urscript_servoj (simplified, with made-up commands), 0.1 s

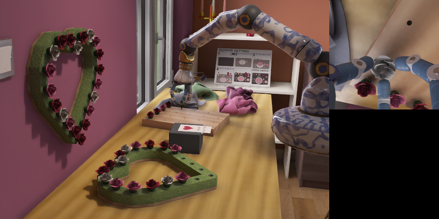R joints 15 54 -13 68 17 55 -113, 626 -215 71, 9 2 -100, 16 99 4, 32, tips 0 -24 146, 21 12 146, -20 11 146. Torso joints 532. Base. Camera 300 1563 529, 21 -94 -27, -97 -23 1
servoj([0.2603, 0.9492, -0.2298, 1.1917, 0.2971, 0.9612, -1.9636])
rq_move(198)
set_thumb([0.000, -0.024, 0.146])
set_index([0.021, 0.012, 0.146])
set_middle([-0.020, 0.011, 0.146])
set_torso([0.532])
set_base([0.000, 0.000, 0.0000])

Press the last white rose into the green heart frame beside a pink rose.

servoj([0.2531, 0.8889, -0.2350, 1.1865, 0.2794, 1.0254, -1.9455])
rq_move(225)
set_thumb([0.000, -0.020, 0.145])
set_index([0.015, 0.009, 0.144])
set_middle([-0.015, 0.009, 0.144])
